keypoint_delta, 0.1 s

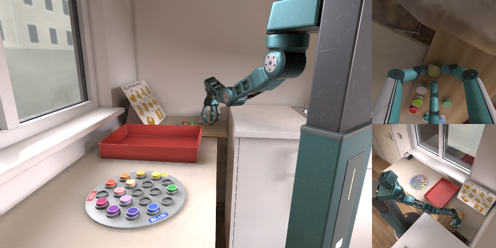R 154 378 1414, 0 100 0, -20 0 -98, 37, tips 0 -27 153, 23 13 152, -23 13 152. Base. Camera 1239, 0 27 96, 100 1 0

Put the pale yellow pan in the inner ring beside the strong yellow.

R500509500501500505499500496t500501500i500500500m500500500 B500500500
